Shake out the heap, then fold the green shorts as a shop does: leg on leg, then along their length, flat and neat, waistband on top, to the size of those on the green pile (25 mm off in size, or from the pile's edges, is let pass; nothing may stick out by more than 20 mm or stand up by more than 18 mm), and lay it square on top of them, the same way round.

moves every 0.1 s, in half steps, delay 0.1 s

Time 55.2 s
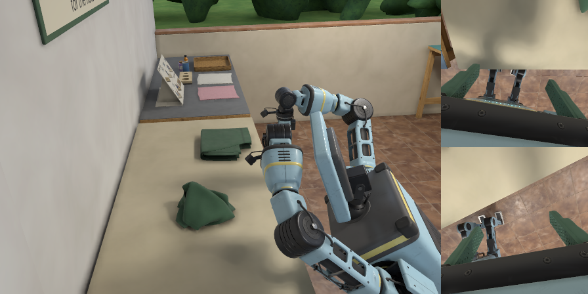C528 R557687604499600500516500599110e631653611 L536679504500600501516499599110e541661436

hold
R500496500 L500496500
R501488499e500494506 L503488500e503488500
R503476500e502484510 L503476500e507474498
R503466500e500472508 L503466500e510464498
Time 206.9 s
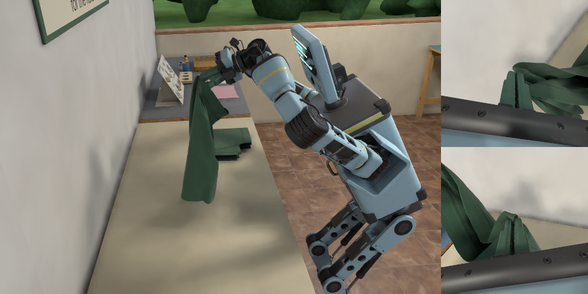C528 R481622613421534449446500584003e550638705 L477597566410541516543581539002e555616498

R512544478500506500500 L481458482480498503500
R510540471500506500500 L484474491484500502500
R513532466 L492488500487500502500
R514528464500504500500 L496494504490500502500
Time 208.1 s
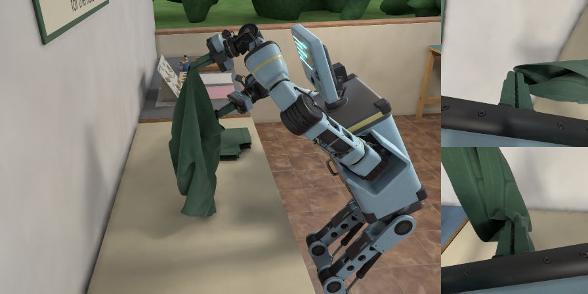C528 R490645590415534459457500590003e539640688 L470588566410543505543589514002e553612513

R513528463500506500500 L495496506490502502500
R514528464500506500500 L495496506492500500500
R513526466500504500500 L495496506492500500500
R508516480500502500500 L497496503
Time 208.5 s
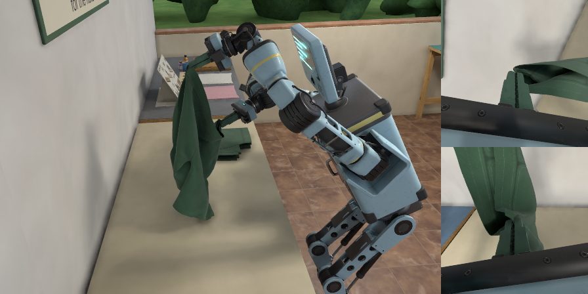C528 R492650582414534462460500592003e536641681 L469588567410543503543590509002e553612515

R503506494
hold
hold
hold
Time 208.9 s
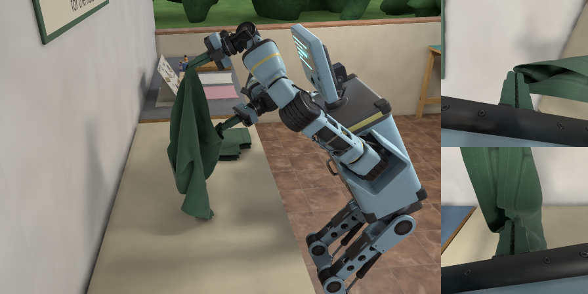C528 R493652581414534463460500592003e535642678 L469587568410543502543590508002e553612516

hold
hold
hold
hold
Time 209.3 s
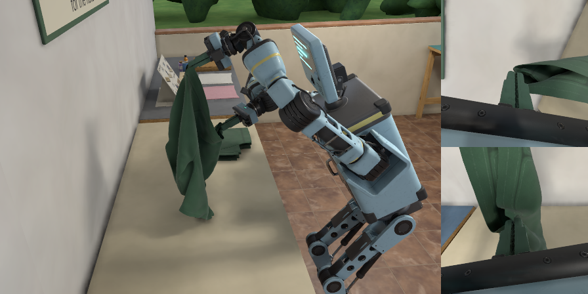C528 R493652581414534463460500592003e535642678 L469587568410543502543590508002e553612516

hold
hold
hold
hold
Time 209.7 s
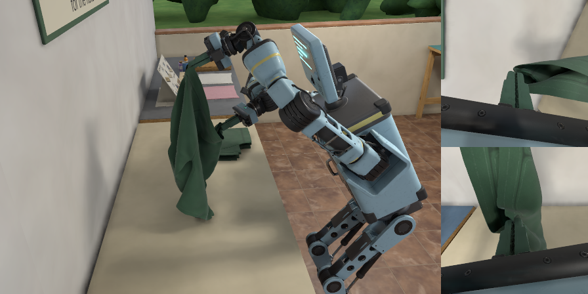C528 R493652581414534463460500592003e535642678 L469587568410543502543590508002e553612516

hold
hold
hold
hold
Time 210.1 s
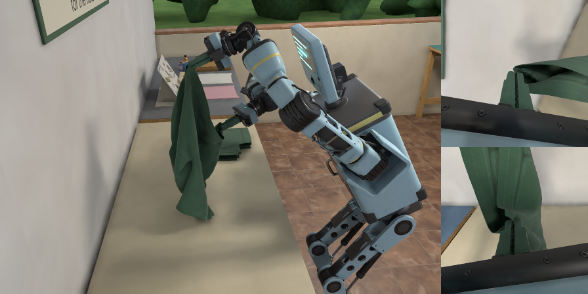C528 R493652581414534463460500592003e535642678 L469587568410543502543590508002e553612516

hold
hold
hold
hold
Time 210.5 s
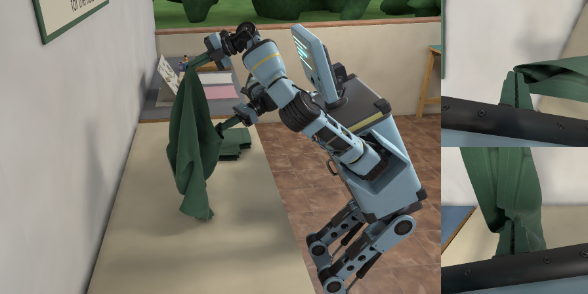C528 R493652581414534463460500592003e535642678 L469587568410543502543590508002e553612516

hold
hold
hold
hold
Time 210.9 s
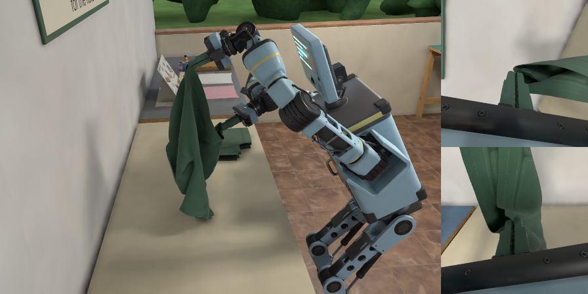C528 R493652581414534463460500592003e535642678 L469587568410543502543590508002e553612516

hold
hold
hold
hold
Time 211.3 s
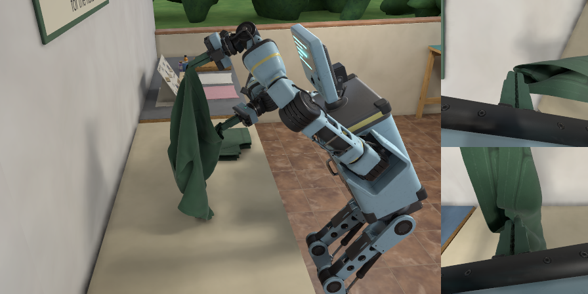C528 R493652581414534463460500592003e535642678 L469587568410543502543590508002e553612516

hold
hold
hold
hold
R500500500500500500536
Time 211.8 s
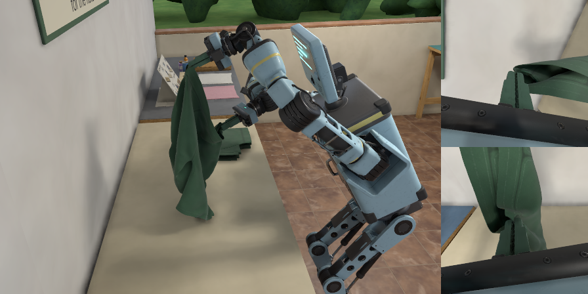C528 R493652581414534463460500592003e535642678 L469587568410543502543590508002e553612516

hold
hold
hold
R500500500
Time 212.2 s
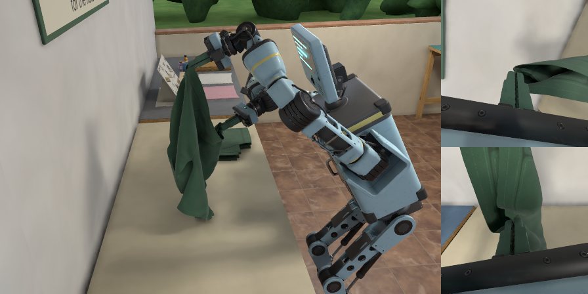C528 R493652581414534462460500592003e535642678 L469587568410543502543590508002e553612516

hold
hold
hold
R500500500500500500503
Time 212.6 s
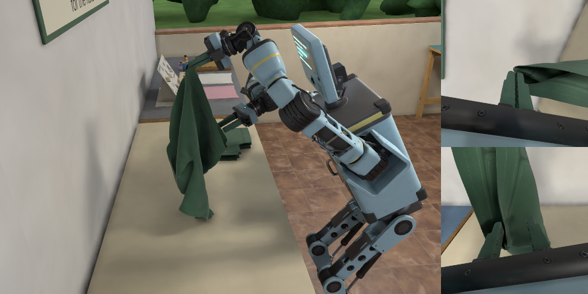C528 R493652581414534463460500592039e535642678 L469587568410543502543590508002e553612516

R511498502
R527494506500500500504
R537492510
R539492512500500500504e509482505
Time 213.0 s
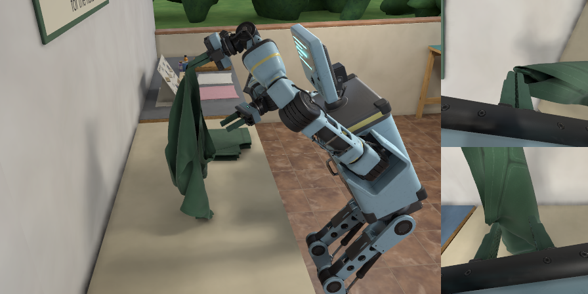C528 R497651582414534463460500592046e535641678 L469588568410543502543590508002e553612516

R537492510
R537494507500502500503 L500498500
R534506496500506500500
R526522481500510500504
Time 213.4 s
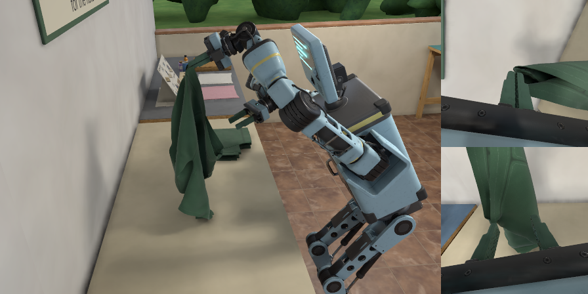C528 R505650584413534464461500592053e536638679 L469587568410543502543590508002e553612517

R523532472500514500500
R523534470500516500504
R523532470500516500500e489496430
R523534472501514499500e495496429
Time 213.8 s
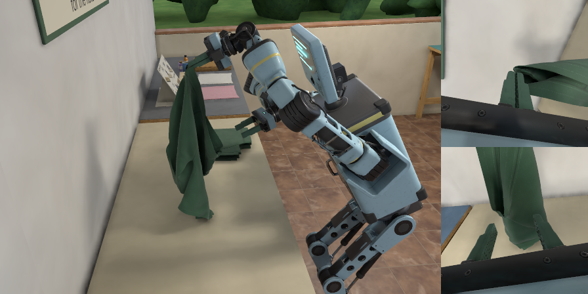C528 R510656578410534473471500596061e533638667 L469587567410543502543590508002e553612517

R518522481500510500500
R507508493
hold
hold
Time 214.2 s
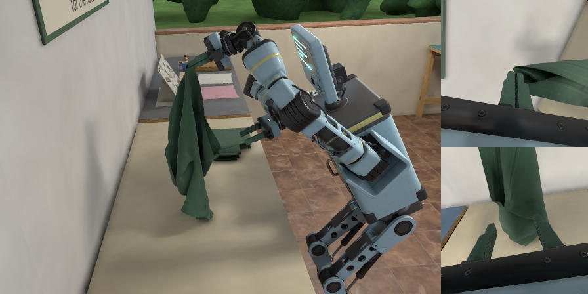C528 R513660574408534478477500597061e532637657 L469587567410543502543590508002e553612517

hold
R501500499
hold
hold
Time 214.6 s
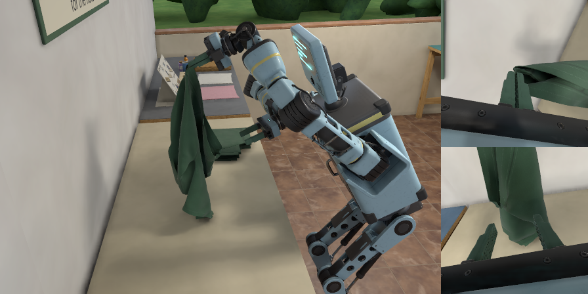C528 R513660574408534478477500597061e532637657 L469587567410543502543590508002e553612517

hold
hold
hold
hold
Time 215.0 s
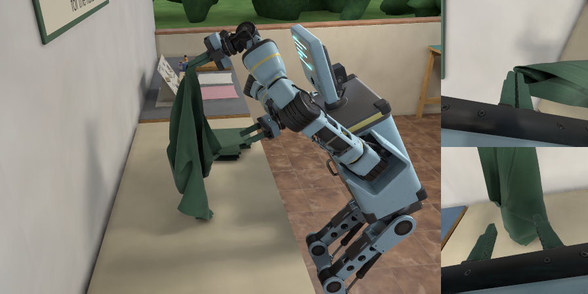C528 R513660574408534478477500597061e532637657 L469587568410543502543590508002e553612517

hold
hold
hold
hold
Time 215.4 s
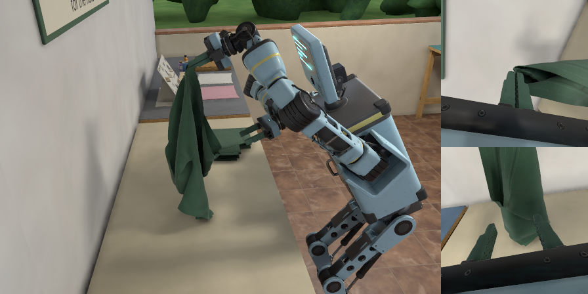C528 R513660574408534478477500597061e532637657 L469587568410543502543590508002e553612517

hold
hold
hold
hold
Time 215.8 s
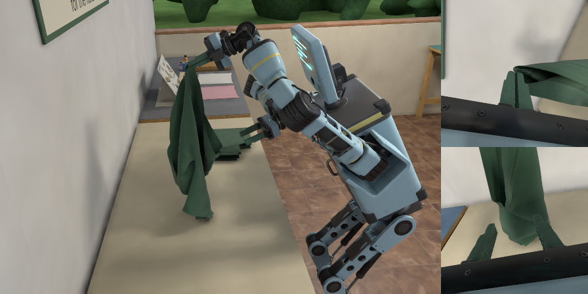C528 R513660574408534478477500597061e532637657 L469587568410543502543590508002e553612517

hold
hold
hold
hold
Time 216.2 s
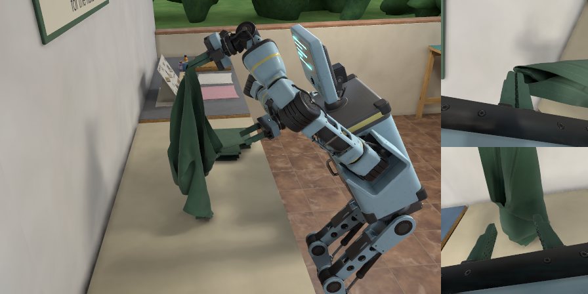C528 R513660574408534478477500597061e532637657 L469587568410543502543590508002e553612517

hold
hold
hold
hold
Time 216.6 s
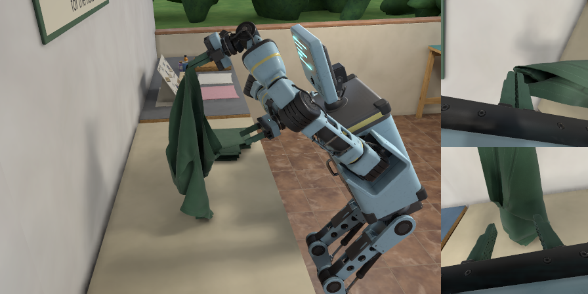C528 R513660574408534478477500597061e532637657 L469587568410543502543590508002e553612517

hold
hold
hold
hold
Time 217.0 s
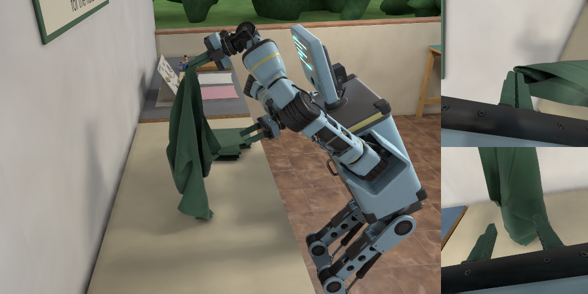C528 R513660574408534478477500597061e532637657 L469587568410543502543590508002e553612517

hold
hold
hold
hold
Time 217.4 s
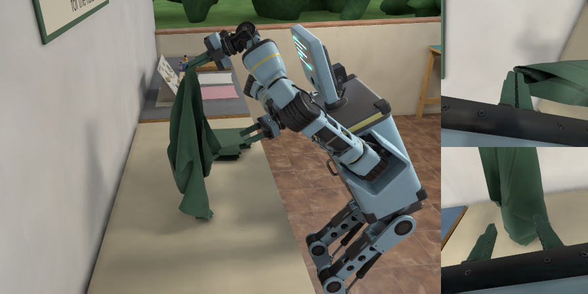C528 R513660574408534478477500597061e532637657 L469587568410543502543590508002e553612517

hold
hold
hold
hold
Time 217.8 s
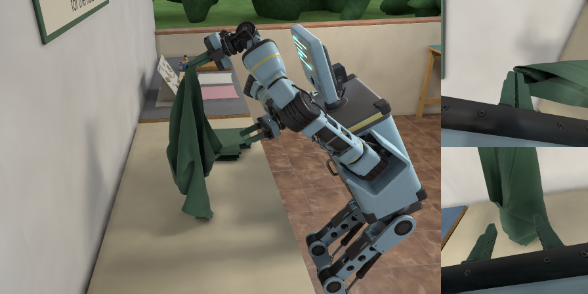C528 R513660574408534478477500597061e532637657 L469587568410543502543590508002e553612517

hold
hold
hold
hold
hold
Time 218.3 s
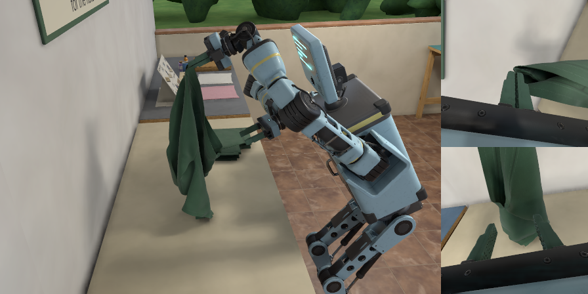C528 R513660574408534478477500597061e532637657 L469587568410543502543590508002e553612517

hold
hold
hold
hold
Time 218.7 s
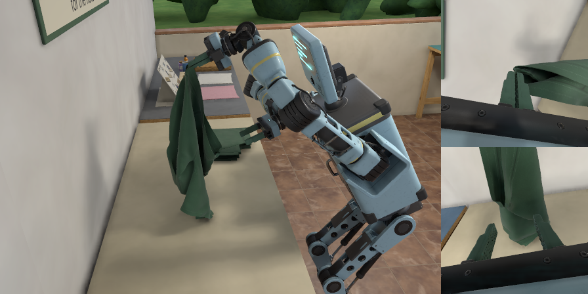C528 R513660574408534478477500597061e532637657 L469587568410543502543590508002e553612517

hold
hold
hold
hold
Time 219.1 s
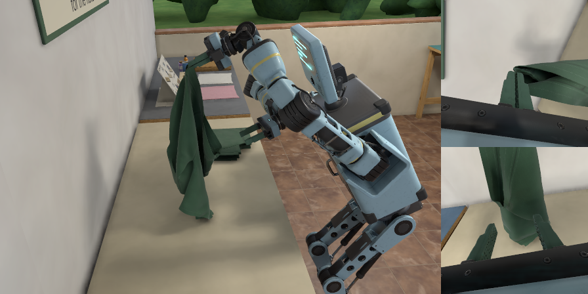C528 R513660574408534478477500597061e532637657 L469587568410543502543590508002e553612517

hold
hold
hold
hold
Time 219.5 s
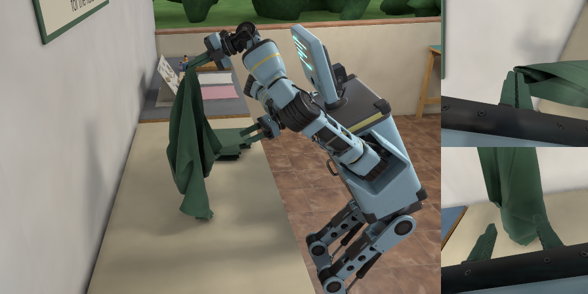C528 R513660574408534478477500597061e532637657 L469587568410543502543590508002e553612517

hold
hold
hold
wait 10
R497500497500502500505
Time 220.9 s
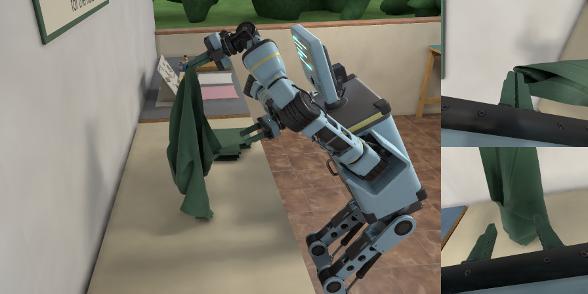C528 R513660574408534478477500597061e532637657 L469587568410543502543590508002e553612517

R483500484500506500500
R469498468500512500506
R465498461501514499500
R463500460501514501505
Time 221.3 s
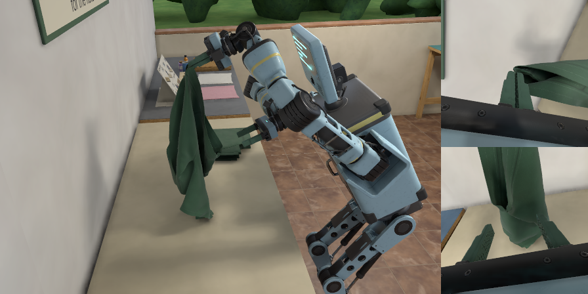C528 R509660571408534483482501598072e532638652 L469587568410543502543590508002e553612517

R463498463501514501500
R463498463500514500506e508498447
R463498463500514500500e510498449
R465498464500514500500e510502452
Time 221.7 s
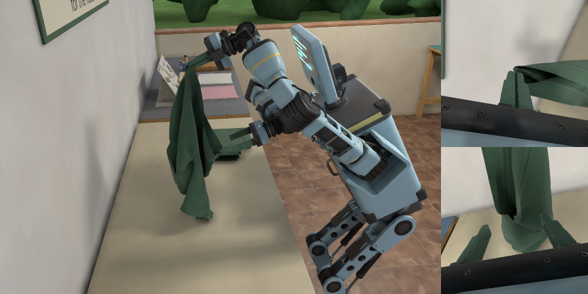C528 R501660562406534494493500600083e533638641 L469587568410543502543590508002e553612517

R468502478e503508473
R470508494499502501500e498508496
R472510501e497506503
R472510501500500500497
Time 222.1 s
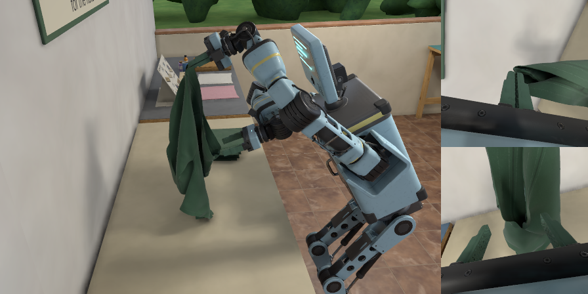C528 R494661557406534500500500600083e534639634 L469587567410543502543590508002e553612517

R470510500
R470512500500500500497
R472510501
R475510501
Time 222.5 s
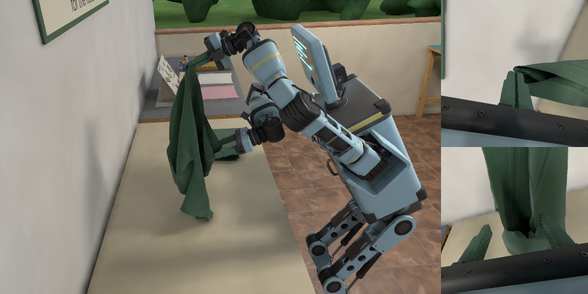C528 R487663557406534500500500600079e533641634 L469587567410543502543590508002e553612517

R484506499
R496502499
hold
hold
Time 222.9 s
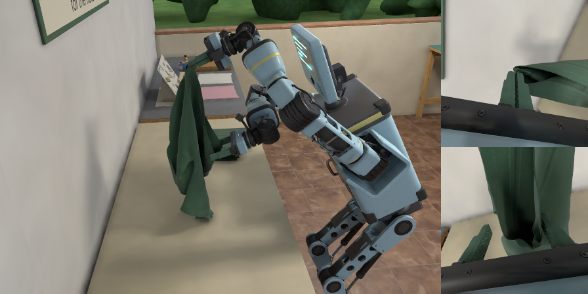C528 R483664557406534500500500600079e533643634 L469587567410543502543590508002e553612517

hold
hold
hold
hold
hold
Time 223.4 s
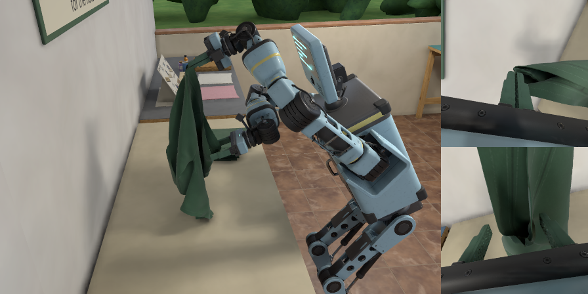C528 R483664557406534500500500600079e533643634 L469587568410543502543590508002e553612517

hold
hold
hold
hold
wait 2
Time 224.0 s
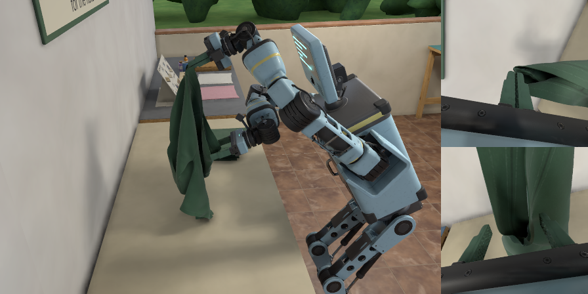C528 R483664557406534500500500600079e533643634 L469587568410543502543590508002e553612517

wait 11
R520496499508496500496
R537492499518494501491e508476494
R544490497521494501500
R545492499521494501496
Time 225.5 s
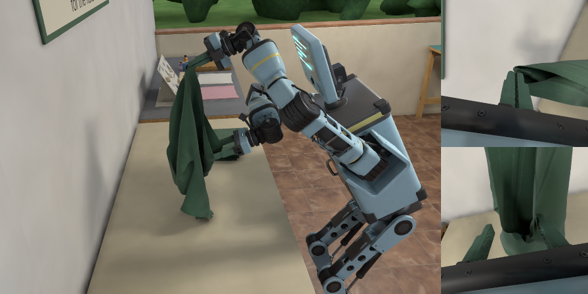C528 R487664557406534500498493600070e534640634 L468587568410543502543590508002e553612517

R545492499521494498500
R541492497523494499495
R523496496527492498500
R504502498532492495496
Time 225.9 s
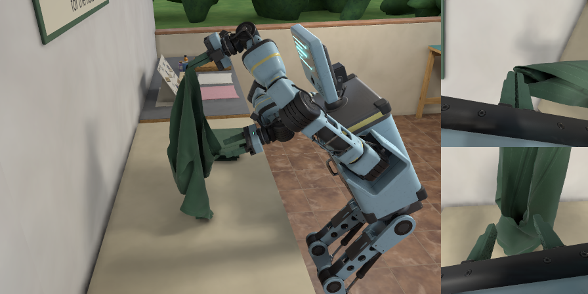C528 R497662557406534501493476597061e536636632 L468587568410543502543590508002e553612517

R496504499534492496500e511480491
R496504499535492497495e507492490
R496504499537492496500e497516492
R496504499535492495496e490532493
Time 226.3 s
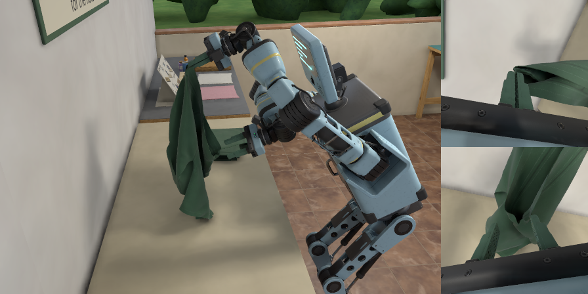C528 R497662556407536504486452587052e538633630 L469588568410543502543590508002e553612517

R496504499535492495500e490534493
R496504499534492496495e494528489
R497504500534492496500e494532489
R497502500532492498500e494530492
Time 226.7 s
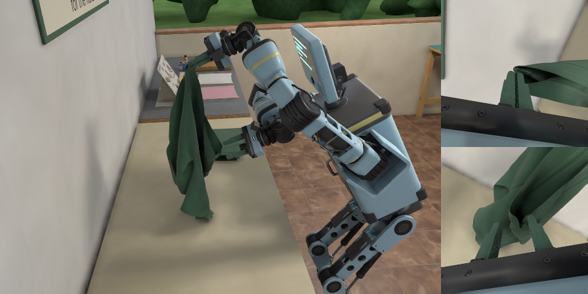C528 R496663556408538508478432570043e536640628 L469587568410543502543590508002e553612517

R499502499520494499500e494532492
Re494530495
R500500500503500500496e494530497
R500498500511498500500e500510494
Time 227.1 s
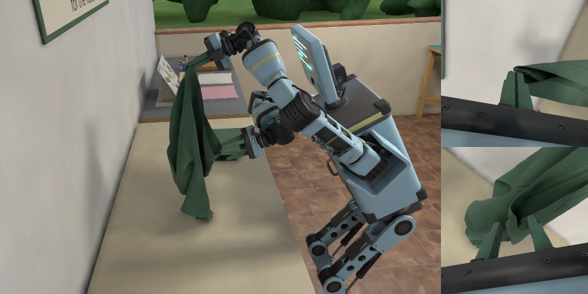C528 R496664556408538511474422557043e534647626 L469588567410543502543590508002e553612517

R497504500524494498500
R497502500521494498500e501506490
R499500499510498498500e497524494
R500500500e497532494
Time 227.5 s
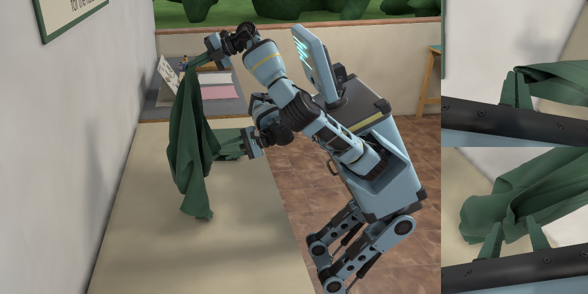C528 R495664556408538513472416546039e534649625 L469587567410543502543590508002e553612517

R500500500506498500495e497532494
R499502499521494498500e501518490
R497502500527494498496
R497500500517496499500e501504496
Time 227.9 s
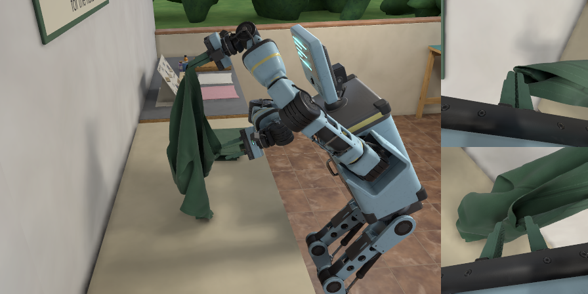C528 R495664556409538514469413538034e534655624 L469587568410543502543590508002e553612517

R500502500
hold
hold
hold
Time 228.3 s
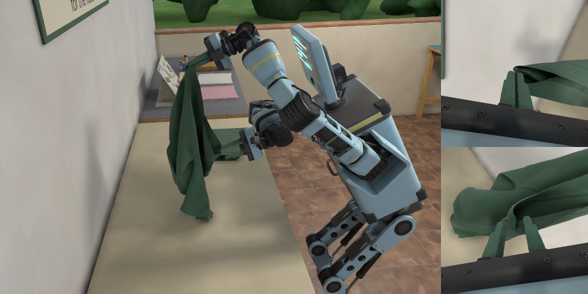C528 R495665556409538515468410531030e534655623 L469587568410543502543590508002e553612517

hold
hold
hold
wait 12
R485506508500496500500e495488517
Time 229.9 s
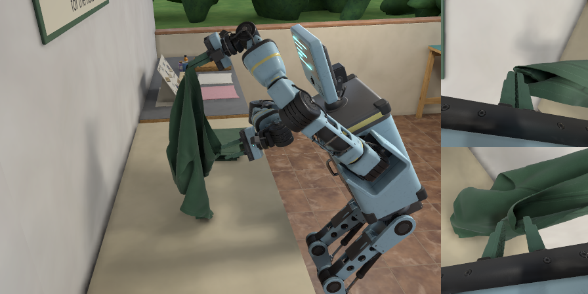C528 R495665556408537515468410531030e534655623 L469587568410543502543590508002e553612517

R472512515500494500500e491482530
R471512514e492492526
R476512505500498497500e496502510
R480508501
